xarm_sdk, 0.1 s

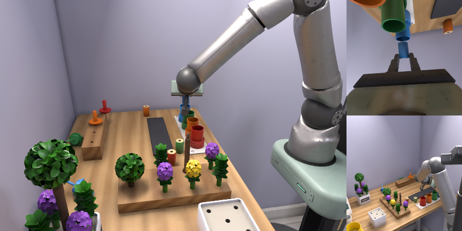R 433 -252 128, -17 -84 -52, 98 -20 0, 27. Base. Camera 648 626 462, -17 -89 -43, -98 18 1
arm.set_servo_cartesian([432.6, -252.4, 128.3, -179.6, 58.8, 79.0])
arm.set_gripper_position(212)
base.move(0.0, 0.0, 0.0)

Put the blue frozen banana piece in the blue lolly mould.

arm.set_servo_cartesian([433.5, -252.6, 118.3, -181.6, 58.8, 77.3])
arm.set_gripper_position(184)
